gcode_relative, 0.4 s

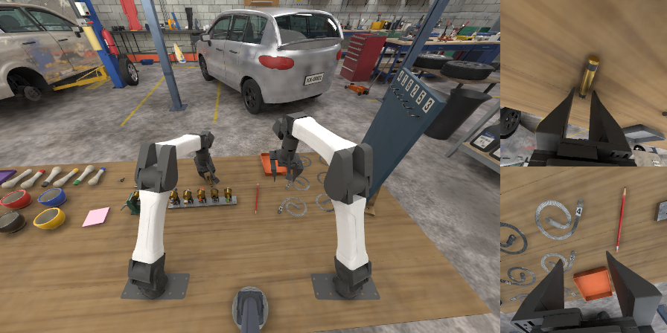R 404 -140 131, 5 4 -100, -1 100 4, 75. L 525 218 13, 28 13 -95, -44 90 0, 30. Camera -77 0 651, 73 0 -68, 0 -100 0

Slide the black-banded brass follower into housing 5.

T2 G91 G1 X-0.9 Y-0.5 Z1.7 A-0.1 B0.3 C-0.6 S1.5
